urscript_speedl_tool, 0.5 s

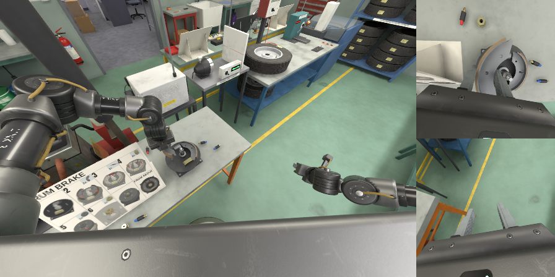R 468 648 291, 24 77 60, 93 0 -37, 50. L -224 604 385, -12 97 21, 90 2 45, 39. Base. Camera 783, 0 81 59, 100 0 0

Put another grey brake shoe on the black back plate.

speedl(in_tool([0.000, 0.000, 0.000, 0.00, 0.00, 0.00]), a=5) # right
rq_move(138) # right
speedl(in_tool([-0.073, 0.003, 0.109, 0.08, 0.06, -0.35]), a=5) # left
rq_move(192) # left
set_base([0.000, 0.000, 0.000])
